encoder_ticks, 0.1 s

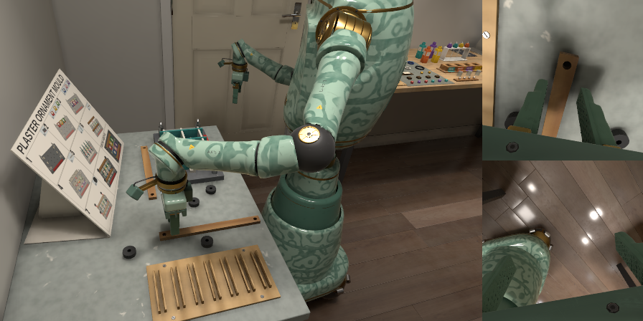R joints 7 5 22 102 134 135 109, 355 -384 -9, 0 0 -100, 0 -100 0, 110. L joints 19 65 -27 87 94 -94 -118, 392 502 42, 0 0 -100, 43 -90 0, 34. Torso joints 376. Base. Camera 201 1098 679, 6 -82 -58, -99 -13 8
2130,2105,2298,3214,3571,3582,3285,110,2263,2785,1744,3041,3115,981,706,34,376,0,0,2048

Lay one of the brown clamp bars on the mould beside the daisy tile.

2130,2105,2298,3214,3571,3582,3285,110,2261,2782,1743,3039,3111,984,704,34,376,0,0,2048
